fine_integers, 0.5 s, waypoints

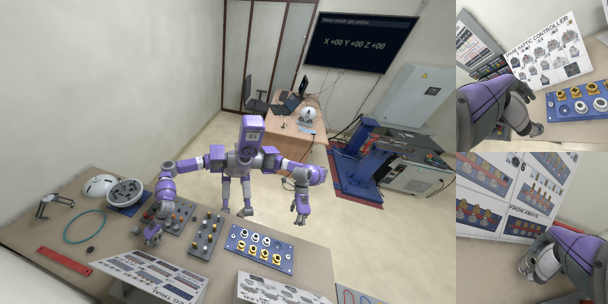R 528 -528 38, 0 0 -100, 61 -80 0, 28, tips 15 26 124, 24 69 125, 6 69 125, -10 42 57. L 532 198 242, 0 0 -100, -100 0 0, 53, tips 15 -13 124, 24 -81 125, 7 -81 125, -10 -41 66. Base. Camera 944 -212 1000, -77 9 -63, 7 100 6
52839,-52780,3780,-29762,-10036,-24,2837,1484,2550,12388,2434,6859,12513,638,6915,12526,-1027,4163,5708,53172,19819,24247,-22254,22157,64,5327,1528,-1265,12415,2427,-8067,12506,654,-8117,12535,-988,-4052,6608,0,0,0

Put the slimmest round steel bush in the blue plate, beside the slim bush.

52858,-48019,10337,-29046,-11969,24,1343,1719,4506,11795,2277,5839,12242,608,5884,12136,-1026,4214,5654,53137,19856,24263,-22254,22156,56,5337,1534,-1324,12414,2425,-8085,12507,651,-8125,12533,-987,-4052,6619,10,5,1
